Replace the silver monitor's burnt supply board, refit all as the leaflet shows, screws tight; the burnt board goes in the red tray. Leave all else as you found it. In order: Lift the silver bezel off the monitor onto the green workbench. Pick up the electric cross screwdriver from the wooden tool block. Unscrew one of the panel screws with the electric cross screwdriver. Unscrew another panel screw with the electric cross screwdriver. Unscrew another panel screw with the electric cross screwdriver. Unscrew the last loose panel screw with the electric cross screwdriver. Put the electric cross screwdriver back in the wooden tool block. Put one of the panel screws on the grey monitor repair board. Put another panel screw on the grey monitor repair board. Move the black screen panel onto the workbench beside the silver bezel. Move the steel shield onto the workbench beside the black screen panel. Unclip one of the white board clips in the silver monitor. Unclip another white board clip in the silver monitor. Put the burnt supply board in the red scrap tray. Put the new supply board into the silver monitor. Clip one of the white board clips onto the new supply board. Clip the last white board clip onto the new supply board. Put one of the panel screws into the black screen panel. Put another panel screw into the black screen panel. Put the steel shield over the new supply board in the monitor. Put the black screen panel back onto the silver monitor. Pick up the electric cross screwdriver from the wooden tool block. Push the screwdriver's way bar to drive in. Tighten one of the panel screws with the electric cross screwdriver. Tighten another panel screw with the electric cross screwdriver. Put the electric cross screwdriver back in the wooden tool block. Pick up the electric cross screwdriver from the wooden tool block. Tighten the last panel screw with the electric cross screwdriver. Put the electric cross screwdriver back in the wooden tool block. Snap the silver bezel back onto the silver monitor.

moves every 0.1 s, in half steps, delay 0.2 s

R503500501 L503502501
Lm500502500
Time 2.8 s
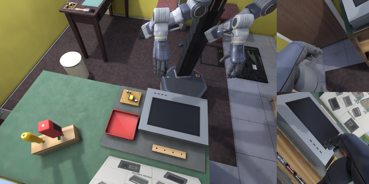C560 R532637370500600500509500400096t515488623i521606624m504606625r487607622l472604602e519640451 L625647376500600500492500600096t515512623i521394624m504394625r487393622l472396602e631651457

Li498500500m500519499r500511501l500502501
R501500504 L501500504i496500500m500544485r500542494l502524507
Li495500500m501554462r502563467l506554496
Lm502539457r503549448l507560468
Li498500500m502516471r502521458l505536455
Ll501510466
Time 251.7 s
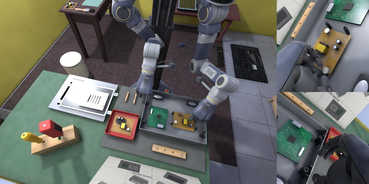C560 R513656333500600500478500402039t515520624i523574626m506574625r490540566l479539559e527646424 L577670314508599509567488573012t517472606i517434608m507456569r490459561l479461555e595659390

L496476499491500510500r500500502
L498492501494500506500t500500501m500500501l500500502
Lr500500501
Lr500501501
hold
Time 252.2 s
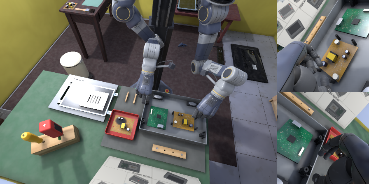C560 R513656333500600500478500402039t515520624i523574626m506574625r490540566l479539559e527646424 L576660313500600500567500574011t517472606i517434608m506456574r490459564l478461558e595658389

Lr500501501
Rt500496501i500505501m500496498
Rt500487502i497515501m499483487
Rt500477501i495524500m499471467
Rt500474498i493524497m500477459
Rt500482497m501489467
Ri497506498m501498486
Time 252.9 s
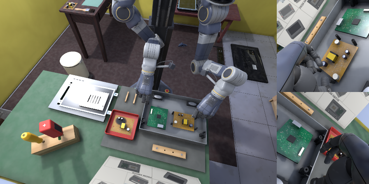C560 R513656333500600500478500402051t515506626i521591627m505554609r490540566l479539559e527646424 L576660313500600500568500574011t518472607i517434608m506456574r490460566l478461559e595658389

Rm501499494
Rm500500497
Re494504496
Re474520488
Re457532479
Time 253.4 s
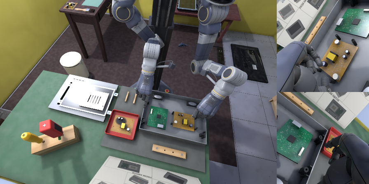C560 R513656333500600500478500402071t515488623i515605624m506543576r490540566l479539559e527646424 L576660313500600500568500574011t518472607i517434608m506456574r490460566l478461559e595658389

Re449534476
Re448530474
Re453524475
Re457520475
Re468514482
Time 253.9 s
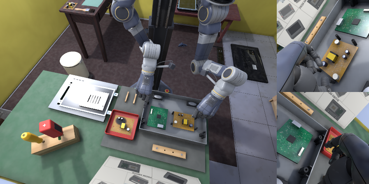C560 R513656333500600500478500402071t515488623i515605624m506543575r490540566l479539559e515654419 L576660313500600500568500574011t518472607i517434608m506456574r490460566l478461559e595658389

hold
R499502503
hold
hold
R489504506494496500500t500512501i499492501 L495502493500502500500t500498499i500502499
R477502508488494502500t500516501i499489502 L490502484t500493497i501506497m500500498r500499498l501500499
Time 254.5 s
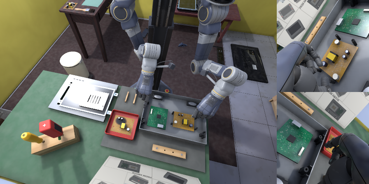C560 R513656333500600500478500402071t515488623i515605624m506543575r490540566l479539559e507657416 L576660313500600500568500574011t518472607i517434608m506456574r490460566l478461559e595658389

R467502510480494503500t500514498i500487500 L485500476500504500500t500497499i500503499m500500501r500499500l501500500
R463502509475492502500t500510493i500488493 L483502470500504500500t501494498i501506498m500500498r500500498l501500499
R461500510476490504500t501511486i500489488 L482502466500504500500t500502501i500500501m500500501r500500501l500500501
R463498509476490504500t501510485i501489484 L482502466500504500500i500498502
R467500503477488502500t501511489i501490489 L481502464498504501500
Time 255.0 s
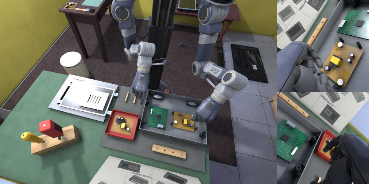C560 R506656334498599486483486402044t515506622i515588624m506543575r490540566l479539559e486661420 L574661308500600501570500572004t518466605i518439606m506457573r490459565l479461559e596657385

R469504496480486503500t501511495i502490495 L480502462498506501500
R486504479491486503500t501510499i501491499e442478491 L483502464
R510502458503484501500t501509500i501489500e532514476 L485502469497504499500t500500501
R522502450507484502500i501495500e590534474 L488504472498504501500
R521504457507486502500i501496500e581526471 L491502476500504500500
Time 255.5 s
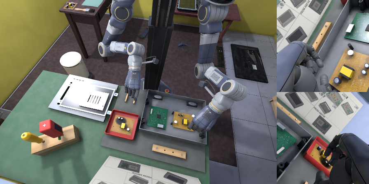C560 R498656332498595468495468405018t517524607i517570608m506543575r490540566l479539559e450654419 L569661298500600501573500569007t518469606i518437608m506457574r490459566l479461560e597653376

R516506467507488502500t499495499i500498499m500500499e527506456 L491500482
R512506468507490502500t500498499i501494498m500500498r500500499l500500499e483490440 L490500484498502501500
R511502466506490500500t500502500i500499500m500501500r500500501l500500501e469482432 L489502483498502501500
R519502453506486500500t501503500m500500501r500500501 L486502473500504500500
R526504436510482503500t501500500i499500500m500500501l500500501 L483502466500504500500
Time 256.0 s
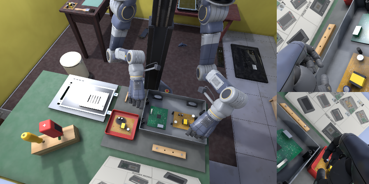C560 R504656320500597476508476403011t517526606i518562607m506543574r490540565l479539559e461658408 L566661291500600500575500566007t517469607i518437608m506457574r490459566l479461560e597650371

R531504425511478502500t500501500i500501500 L481502460500504500500
R532502425513478502500t500502500 L479504461500506500500
R531502425513478502500 L479502461498506501500
R529502428511478500500t500501500 L482500462498506501500
R529508428509480501500 L483500464498504501500
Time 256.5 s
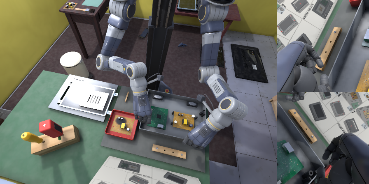C560 R511657302502599486525486404008t518530606i518563608m506543574r490540566l478539560e453647382 L561662281500600501578499563007t517469607i518437608m506457574r490459566l479461560e596644362

R529512428510482503500 L481502464498504501500
R528516430507484502500e524448436 L482502468498504501500
R525520434505486502500 L487500471498504501500
R519520446503488503500 L490500478
R514518461503492501500 L491500486500502500500
